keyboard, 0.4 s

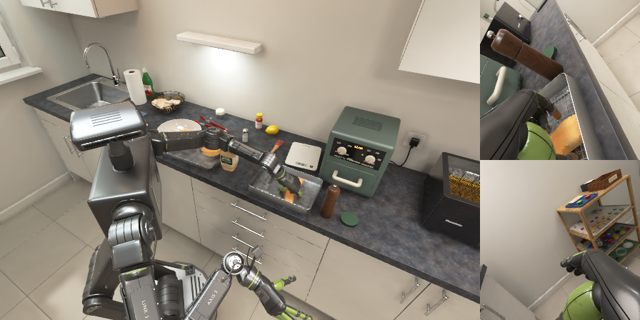R 182 802 336, 89 43 18, 19 0 -98, 96, tips 15 -12 123, 21 106 124, 4 106 126, -13 107 121, -27 101 104. L 234 877 811, 7 98 19, -95 1 32, 36, tips 15 -12 124, 15 -82 125, 6 -44 74, -9 -40 66, -22 -39 59. Base. Camera 911, 0 63 77, 100 -1 0

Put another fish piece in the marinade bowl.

L> r10
